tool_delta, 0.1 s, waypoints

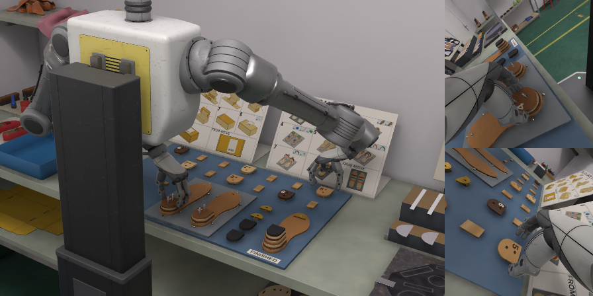R 374 941 1828, 0 100 0, -85 0 53, 67, tips 12 9 134, 26 92 135, 7 93 135, -11 44 71. L -137 936 1684, 0 100 -2, -86 1 52, 47, tips 13 -18 134, 26 -81 135, 7 -81 135, -11 -47 60. Base. Camera 989, 1 41 91, 100 -3 0

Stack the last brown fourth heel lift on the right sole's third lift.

R500501520499499500485t502508500i500491500m500491500r500500499 L500500500500500500503t500502500i500498500m500499500r500501500 B500500500
